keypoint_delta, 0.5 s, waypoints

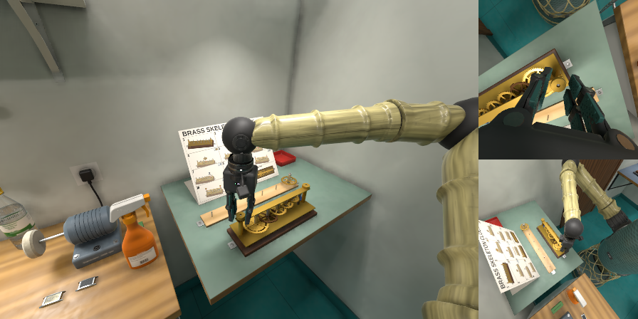R 4 380 407, 0 100 0, -97 0 23, 33. Base. Camera 1351, 0 46 89, 100 0 0

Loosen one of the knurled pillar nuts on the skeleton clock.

R500499500461501460538500539 B500500500
